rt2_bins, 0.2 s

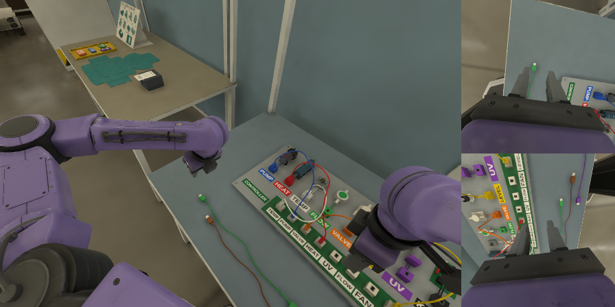R 350 -131 250, 0 -3 -100, -94 34 -1, 36. L 437 302 189, 16 33 -93, 91 -42 0, 36. Base. Camera 121 36 692, 61 30 -73, 45 -89 0

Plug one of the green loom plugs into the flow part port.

0 95 141 116 116 132 120 158 126 127 107 154 116 127 158 128 128 128
